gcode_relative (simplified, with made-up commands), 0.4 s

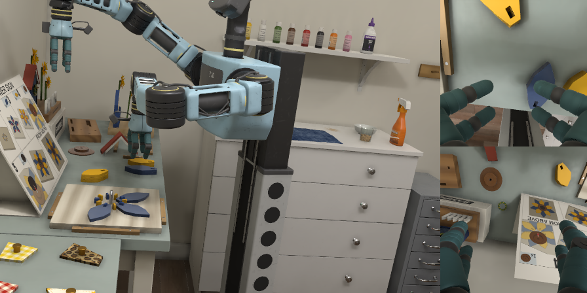R 545 -163 1152, 0 0 -100, 0 100 0, 112, tips 19 -66 131, 19 66 131, -19 66 131, -19 -66 131. L 323 11 918, 0 0 -100, -7 -100 0, 43, tips 19 29 114, 19 -30 114, -19 -30 114, -19 30 114. Base. Camera 632 1396 1355, -37 -89 -26, -93 35 12

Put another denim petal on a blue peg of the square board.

T1 G91 G1 X0.0 Y-1.0 Z-0.1
T2 G91 G1 X-13.7 Y-27.8 Z-21.5 A-0.2 B-0.1 C-6.1 S42.9
